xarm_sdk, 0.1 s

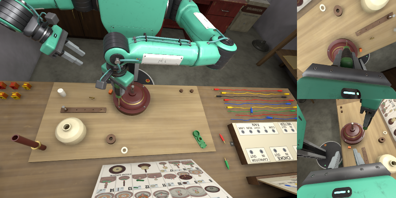R 413 -216 260, 0 67 -74, 100 1 1, 44. L 530 -59 209, 0 -1 -100, -62 -78 0, 29. Base. Camera 848 -26 694, -49 16 -86, 6 99 15
right.set_servo_cartesian([412.9, -216.2, 260.3, 179.4, -42.3, 90.8])
right.set_gripper_position(343)
left.set_servo_cartesian([530.3, -59.1, 208.7, 179.8, -0.5, -38.6])
left.set_gripper_position(222)
base.move(0.0, 0.0, 0.0)

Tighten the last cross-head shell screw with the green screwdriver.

right.set_servo_cartesian([413.1, -216.2, 260.0, 179.4, -42.3, 90.7])
left.set_servo_cartesian([530.8, -59.5, 213.7, 179.8, -0.4, -25.6])
left.set_gripper_position(1)
